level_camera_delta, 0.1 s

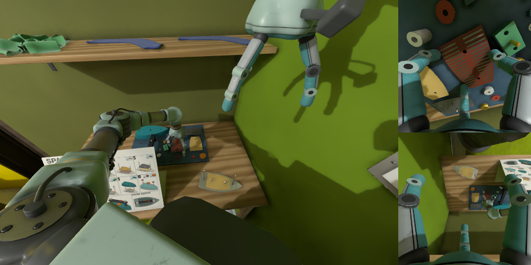R 116 125 243, 0 100 0, -91 0 42, 142, tips 0 -82 147, 71 41 147, -71 41 147. L -137 653 559, -1 100 0, -99 -1 -16, 95, tips 0 56 147, 48 -28 147, -48 -28 146. Base. Camera 681, -1 70 71, 100 1 0

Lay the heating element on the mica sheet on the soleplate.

R500500500 L499501499500500500494t500496500i497502500m504503500 B500500500
